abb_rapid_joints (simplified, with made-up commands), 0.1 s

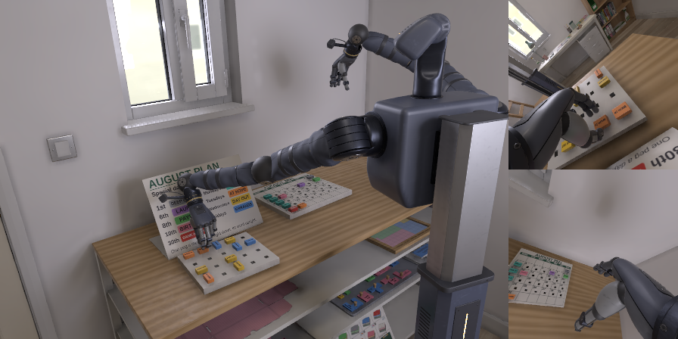R joints 108 18 -72 77 -110 97 -126, 614 -55 516, 0 0 -100, 100 0 0, 96, tips 15 -12 123, 21 106 124, 4 106 125, -13 107 122, -28 104 102. L joints 59 23 77 33 -81 -110 136, 393 597 59, -7 -2 -100, 97 24 -7, 30, tips 15 -24 124, 24 -69 125, 6 -70 125, -10 -40 66, -22 -39 60. Torso joints 765. Base. Camera -792 725 745, 90 -26 -34, -29 -95 -6
T_ROB_R: MoveAbsJ [108.2,18.2,-72.1,76.7,-110.2,96.8,-125.6], v10, fine, tool0;
T_ROB_R: g_MoveTo 96.0;
T_ROB_R: Set_thumb [15.0,-12.0,123.1];
T_ROB_R: Set_index [21.1,105.6,124.2];
T_ROB_R: Set_middle [4.0,106.2,125.3];
T_ROB_R: Set_ring [-12.5,106.7,121.6];
T_ROB_R: Set_little [-28.1,104.4,102.2];
T_ROB_L: MoveAbsJ [58.9,22.7,76.5,33.0,-80.8,-110.0,136.1], v10, fine, tool0;
T_ROB_L: g_MoveTo 30.4;
T_ROB_L: Set_thumb [14.7,-24.0,124.4];
T_ROB_L: Set_index [23.6,-69.4,125.1];
T_ROB_L: Set_middle [6.1,-69.5,125.4];
T_ROB_L: Set_ring [-9.7,-39.9,65.8];
T_ROB_L: Set_little [-21.6,-38.8,59.6];
Set_torso [764.5];
Set_base [0.0,0.0,0.0];

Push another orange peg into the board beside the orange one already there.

T_ROB_L: MoveAbsJ [58.3,24.0,77.1,29.5,-79.9,-108.7,138.4], v150, fine, tool0;
T_ROB_L: g_MoveTo 30.3;
T_ROB_L: Set_thumb [14.5,-23.9,124.4];
T_ROB_L: Set_middle [6.1,-68.8,125.3];
T_ROB_L: Set_little [-21.1,-38.8,59.1];
